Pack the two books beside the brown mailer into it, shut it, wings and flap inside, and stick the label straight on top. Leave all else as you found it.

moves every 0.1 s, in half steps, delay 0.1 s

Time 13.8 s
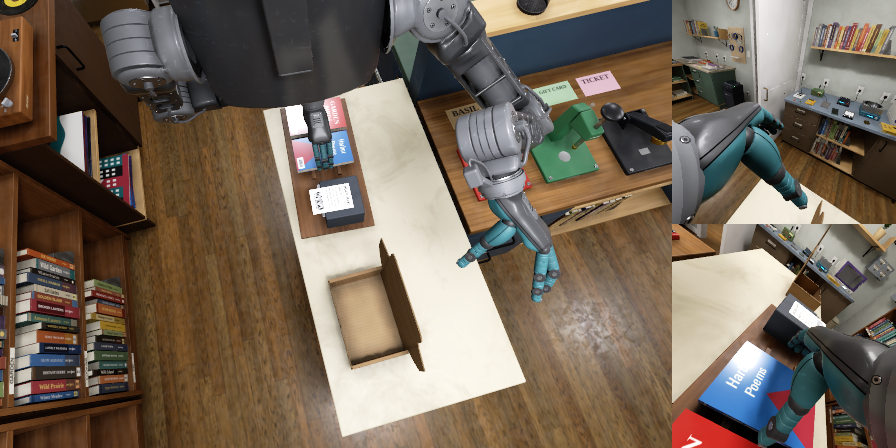C570 R486750403499600501521501402096t515476616i521618617m504618618r488618615e394695404 L562648280476577441412508546096t515512623i521394624m504394625r487393622e597676370

R500510500
R500522498
R500528498
R500526498e505506490
R500524498
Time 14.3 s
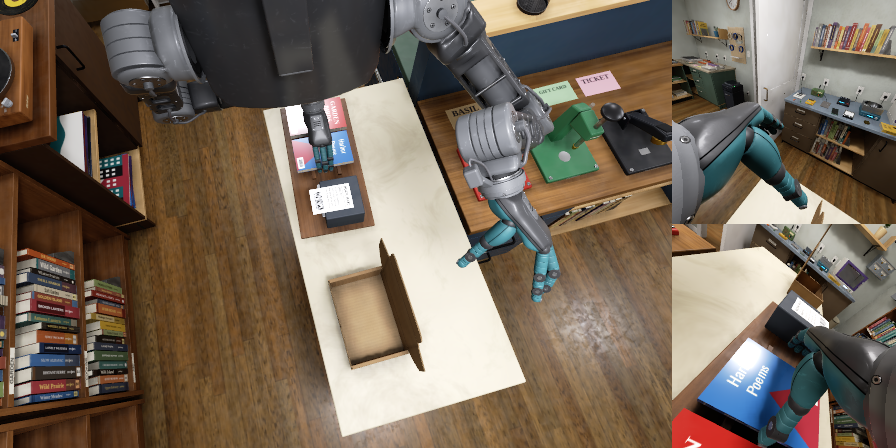C570 R486754403499600500520501402096t515476616i521618617m504618618r488618615e394696403 L562648280477577441412508546096t515512623i521394624m504394625r487393622e597676370

R500520496
R500516496
R501510494
R501508490
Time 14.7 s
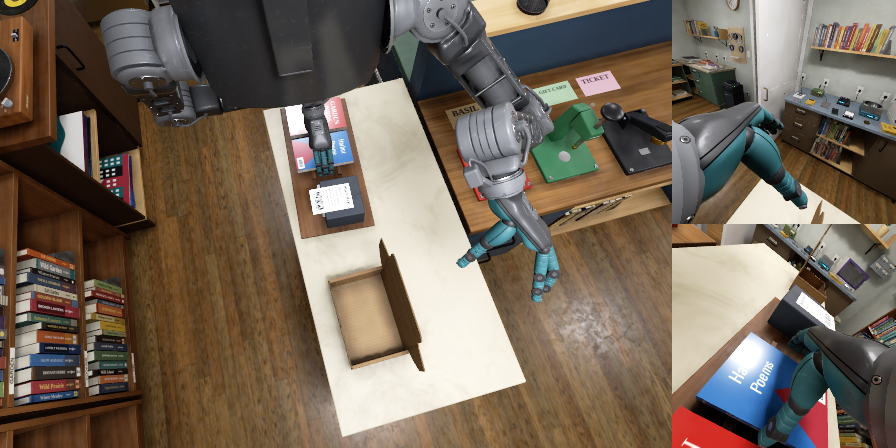C570 R486758402499600501521501402096t515476616i521618617m504618618r488618615e395696401 L562648280476577441411508546096t515512623i521394624m504394625r487393622e597676370

R501508486t500501500
R501504492
Rt500501500
hold
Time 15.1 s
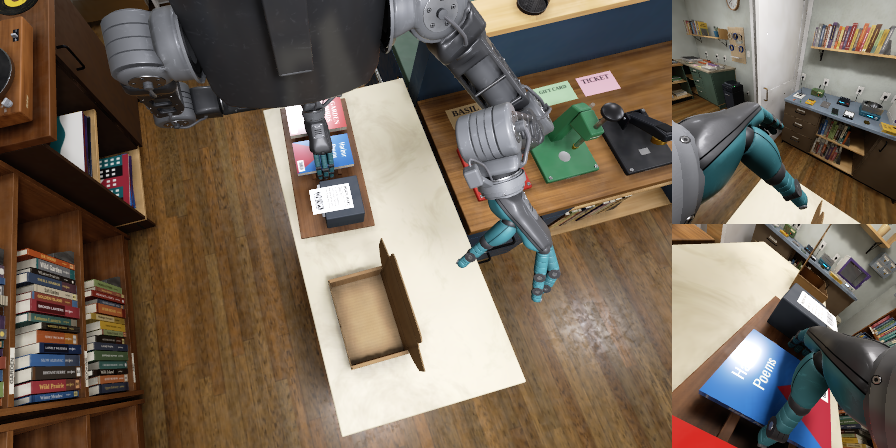C570 R486760401499600501521501402096t515476616i521618617m504618618r488618615e395697401 L562648280476577441412508546096t515512623i521394624m504394625r487393622e597676370

hold
Ri500489507m500488507r500488507
Rt500499500i500488507
Ri500486507m500488506r500488506
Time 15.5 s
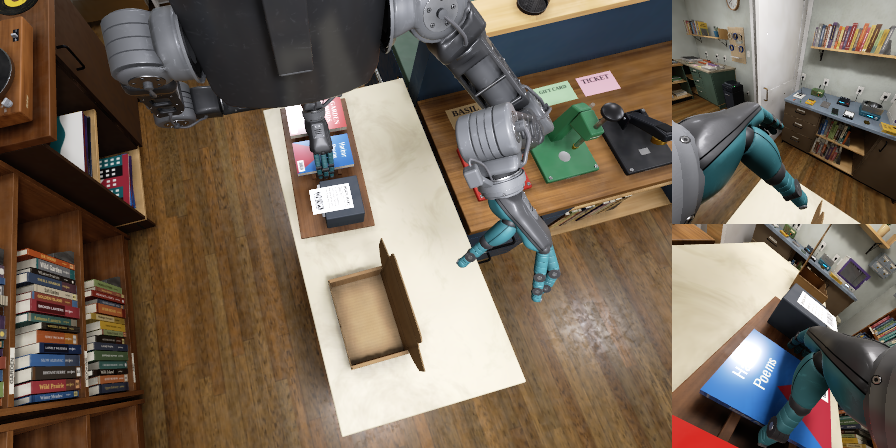C570 R486760401499600501521501402096t515476616i521614620m504613622r488613618e395697401 L562648280476577441412508546096t515512623i521394624m504394625r487393622e597676370

Ri500485503m500488502r500488502
Rm500489501r500488500
Rm500495500r500495500
Ri500502500m500495500r500496500
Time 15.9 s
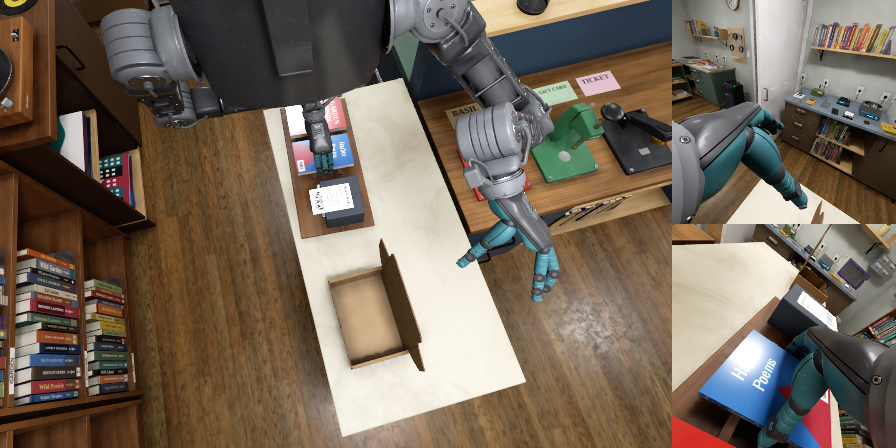C570 R486760401499600501521501402096t515475616i521598625m504598626r488598622e395697401 L562648280476577441412508546096t515512623i521394624m504394625r487393622e597676370

Rt500509504i500495501m500499500r500499500
Rt500523508i500485502m500494500r500497500
Rt501537509i499476501m500490500r500495501
Rt502540509i499475501m500488500r500493501
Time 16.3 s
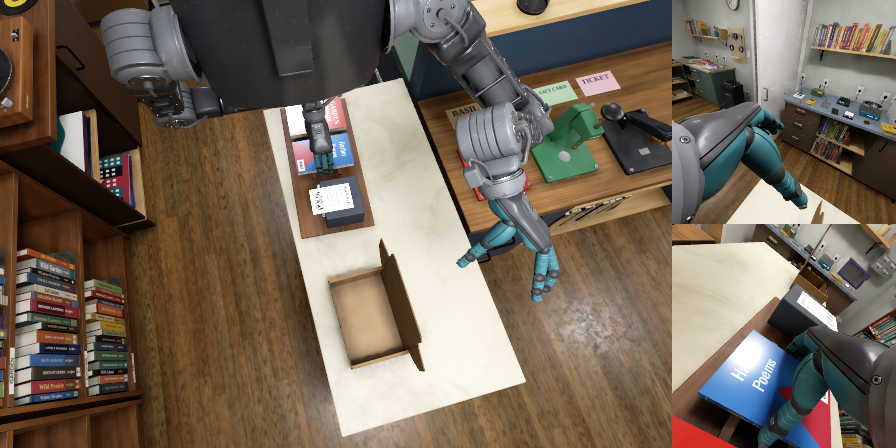C570 R486759401499600501521501402096t515477617i521597625m504597625r488597622e395697401 L562648280476577441412508546096t515512623i521394624m504394625r487393622e597676370

hold
R500492498t502537508i500474501m500487500
R500470496t501536507
R500446498t498535506i500472501
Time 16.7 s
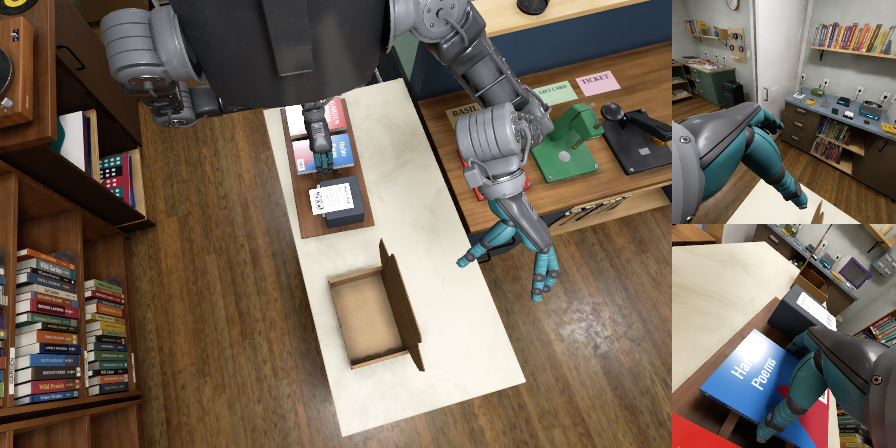C570 R486758401499600502521502402096t517482621i521597625m504598626r487597622e395697401 L562648280476577441412508546096t515512623i521394624m504394625r487393622e597676370

R498432502t500535502i499472495m500484498r500496500
R501420494496498498500t499492500i500515499m500505500r500500499e494496503
R502416476496490498500t499485499i500525500m500511500r500504499e489500487
R501438466498486498500t499481498
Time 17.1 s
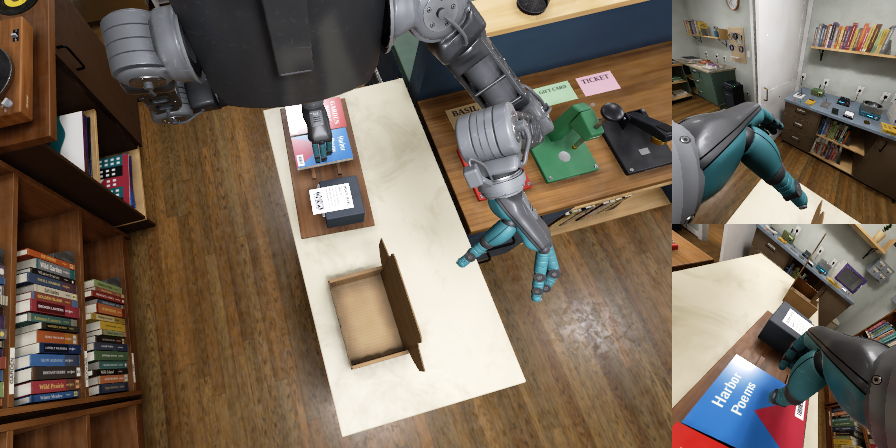C570 R487742400500600500522500402052t516513626i521576626m504584625r488590622e393695403 L562648280476577441412508546096t515512623i521394624m504394625r487393622e597676370

R500472478
hold
R502500500
R500500500
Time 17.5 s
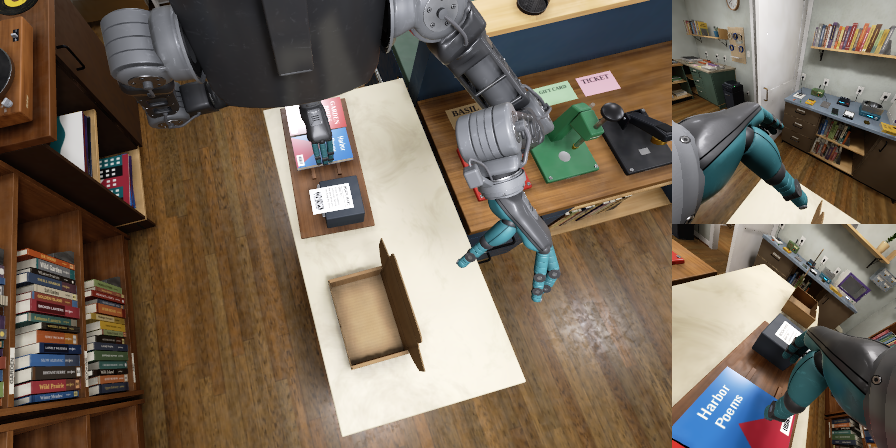C570 R487737396500600500527500404080t515500624i521594626m504594625r488594621e391696400 L562648280477577441412508546096t515512623i521394624m504394625r487393622e597676371

R497514510500502500500
R496532524500504500500
R495546535500506502500
R497550538500506502500
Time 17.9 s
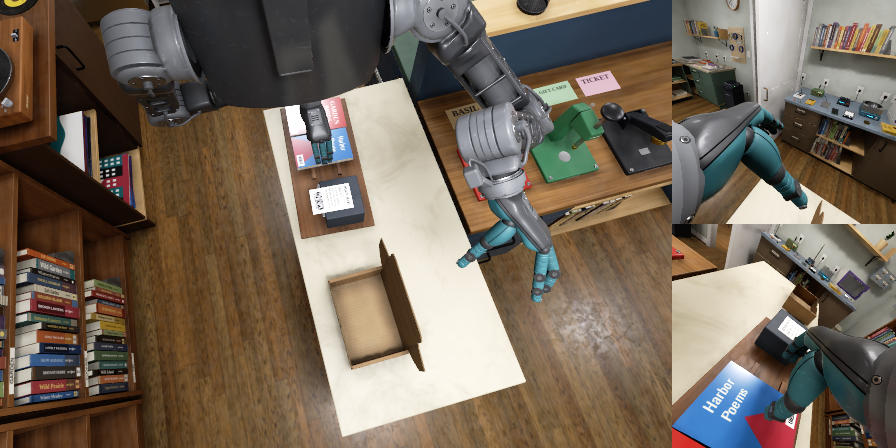C570 R486742400500600500525500403080t515500624i521594626m504594625r488594621e392695402 L562648280476577441412508546096t515512623i521394624m504394625r487393622e597676370

R495552539500506500500
R495550539502506500500
R497542528
R499530516500502500500
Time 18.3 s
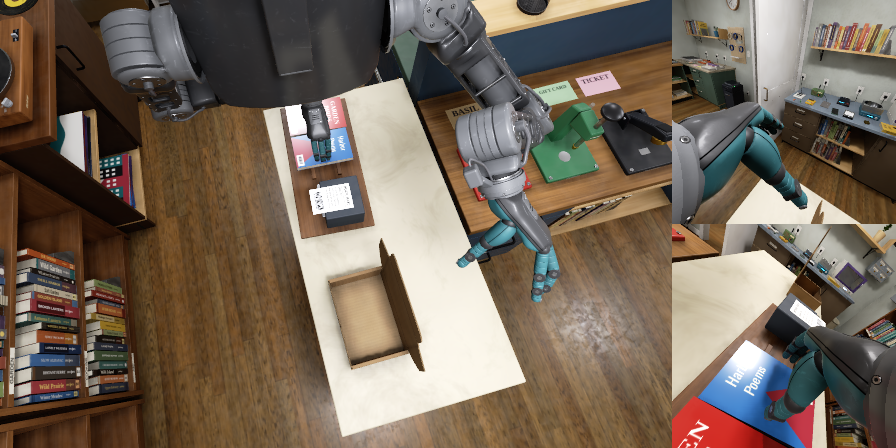C570 R485752407499600500521500402080t515500624i521594626m504594625r488594621e393695404 L562648280476577441412508546096t515512623i521394624m504394625r487393622e597675370

R498520502500502500500
R500514496
R503510486e503506488
R504506478e503508484
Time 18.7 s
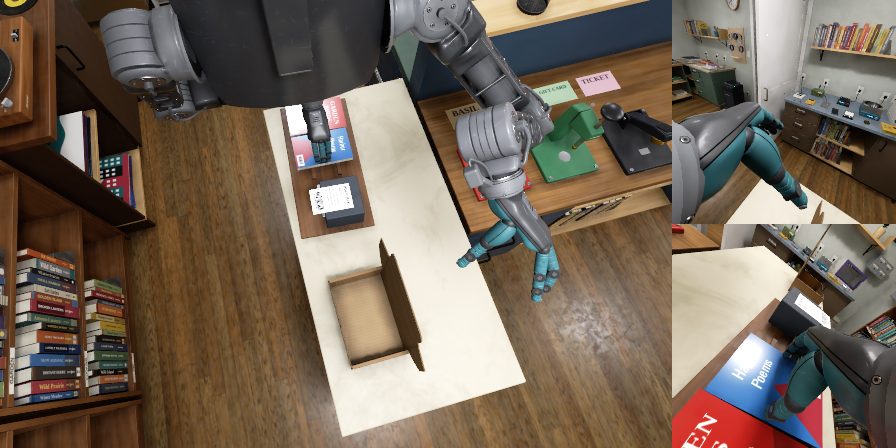C570 R485755407500600500520500402079t515500624i521594626m504593625r488594621e394695405 L562648280476577441412508546096t515512623i521394624m504394625r487393622e597675370

R505504471
R505504471m500504501
R502498478
R501488484
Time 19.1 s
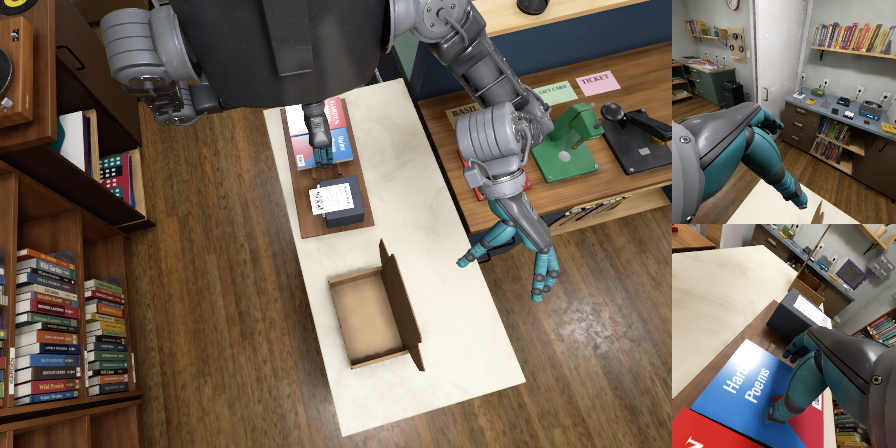C570 R486756402499600501520501402081t515498624i521594626m504595625r488594621e394696402 L562648280477577441412508546096t515512623i521394624m504394625r487393622e597676371

R501486492
hold
hold
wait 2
R500504500
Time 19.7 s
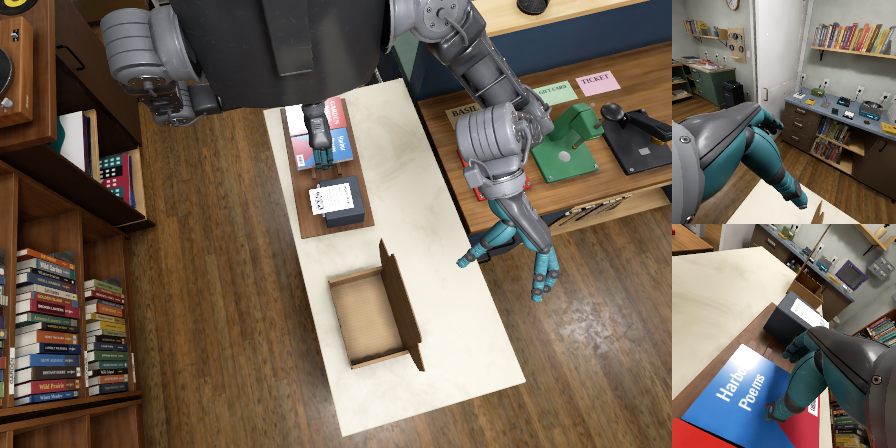C570 R486754401499600500520500402081t515499624i521594626m504595625r488594621e394696402 L562648280476577441412508546096t515512623i521394624m504394625r487393622e597676370

R500508500
R500510500
R500510500
R500508500
